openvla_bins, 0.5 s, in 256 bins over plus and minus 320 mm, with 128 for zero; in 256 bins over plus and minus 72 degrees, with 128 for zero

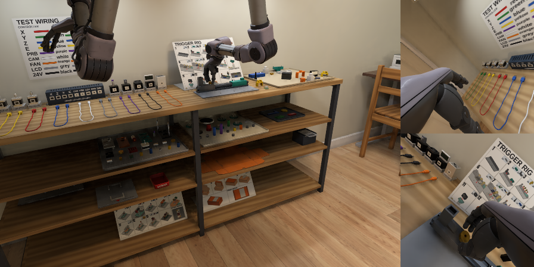R 57 -296 1495, 6 92 40, -50 -32 80, 31, tips 15 24 124, 23 70 125, 5 71 125, -11 40 64, -27 38 57. L -532 -319 1048, -21 91 35, 98 21 2, 96, tips 15 12 123, 26 -105 124, 5 -106 125, -16 -106 122, -40 -102 103. Base. Camera 1236, -5 -92 -39

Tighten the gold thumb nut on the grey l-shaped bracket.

128 129 128 126 97 114 86 128 128 128 128 128 128 128 128 128 128 128 128 128 128 128 128 128 128 128 128 128 255 128 128 128 128 128 128 128 128 128 128 128 128 128 128 128 128 128 128
